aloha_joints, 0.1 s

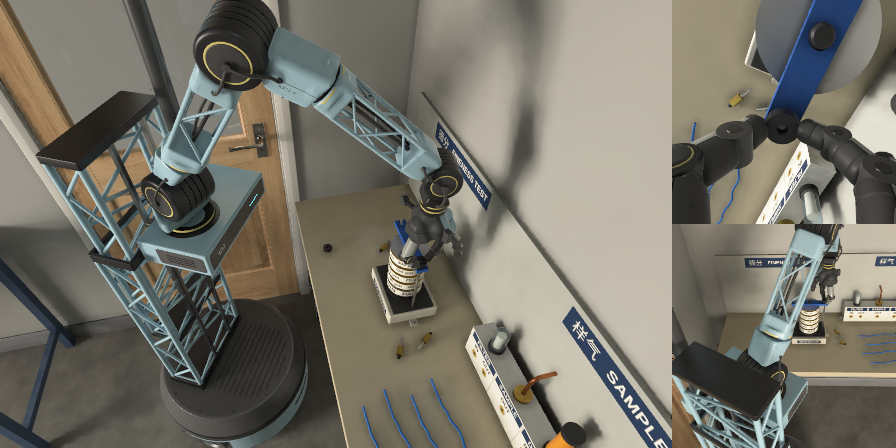R joints 15 30 25 106 -16 48 -30, 693 51 268, 0 0 -100, 66 75 0, 22, tips 0 -25 175, 30 95 176, 0 20 177, -30 94 176. Torso joints 570. Base. Camera 689 -664 1093, -21 67 -71, 96 28 -2
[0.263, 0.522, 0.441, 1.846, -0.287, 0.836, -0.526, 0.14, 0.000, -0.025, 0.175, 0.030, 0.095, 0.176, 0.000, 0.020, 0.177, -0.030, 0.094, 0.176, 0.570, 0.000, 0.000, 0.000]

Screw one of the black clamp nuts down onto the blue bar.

[0.182, 0.503, 0.336, 1.849, -0.214, 0.823, -0.167, 0.05, 0.000, -0.013, 0.171, 0.030, 0.095, 0.176, 0.000, 0.002, 0.170, -0.030, 0.095, 0.176, 0.570, 0.000, 0.000, 0.000]
